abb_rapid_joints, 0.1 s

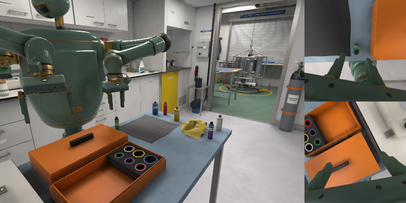R joints -59 147 62 125 103 -79 115, 428 -129 199, 33 0 -94, 0 -100 0, 110. L joints 107 41 -112 138 112 -88 121, 301 149 141, 0 1 -100, 0 -100 -1, 46. Torso joints 388. Base. Camera 1013 -167 391, -77 57 -29, 59 80 0
T_ROB_R: MoveAbsJ [-58.5,146.8,61.9,125.2,103.2,-79.3,114.6], vmax, fine, tool0;
T_ROB_R: g_MoveTo 110.0;
T_ROB_L: MoveAbsJ [106.7,41.2,-111.8,138.0,111.7,-88.4,121.3], vmax, fine, tool0;
T_ROB_L: g_MoveTo 45.8;
Set_torso [388.2];
Set_base [0.0,0.0,0.0];

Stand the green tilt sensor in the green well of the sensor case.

T_ROB_R: MoveAbsJ [-58.5,146.7,61.9,125.2,103.1,-79.3,114.6], vmax, fine, tool0;
T_ROB_L: MoveAbsJ [106.0,41.0,-112.1,137.8,110.7,-88.2,121.5], vmax, fine, tool0;
Set_base [0.0,0.2,0.0];
